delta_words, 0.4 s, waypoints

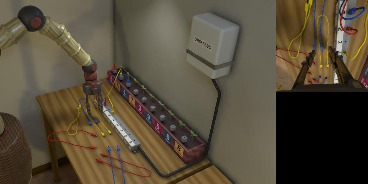R -213 1062 1373, 7 99 -12, 87 0 49, 51. Base. Camera 1141, 2 56 83, 100 -3 0

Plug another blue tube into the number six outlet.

R left 3 down 55 away 4 ccw 1 close 32 B500500500
